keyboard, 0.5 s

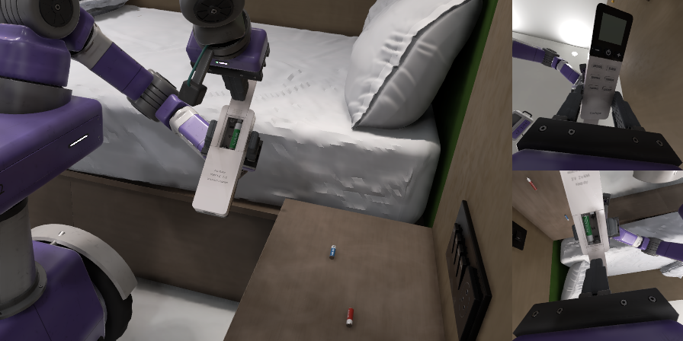R -5 214 716, 18 71 68, -97 0 25, 0. L -9 288 709, 0 -59 -81, 98 15 -11, 53. Camera 626, 4 43 90, 100 -9 0

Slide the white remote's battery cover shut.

R> d12 r24 w46 L> x11
